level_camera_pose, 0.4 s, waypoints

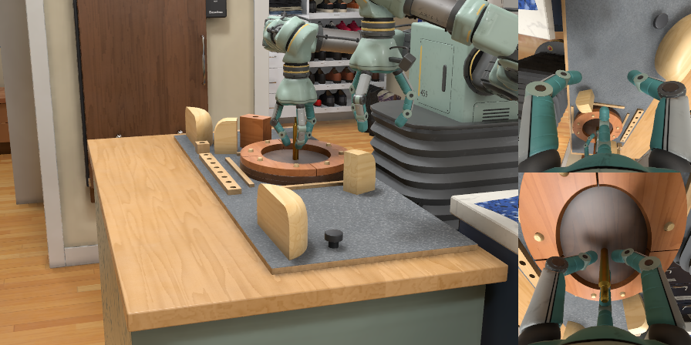R 84 400 1645, 1 100 0, 95 0 -33, 26, tips 0 -21 146, 19 9 146, -17 12 146. L 209 278 1306, 0 100 0, -56 0 -83, 75, tips 0 46 147, 39 -23 146, -39 -23 146. Base. Camera 479, 0 28 96, 100 0 0
R521600661501600500595500467026t500500500i500500500m500500500 L552569576500600500444500417075t500500500i500500500m500500500 B500500500

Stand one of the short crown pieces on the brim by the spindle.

R521597661501600501595500467028t500499500i501502500m498499500 Li499500500
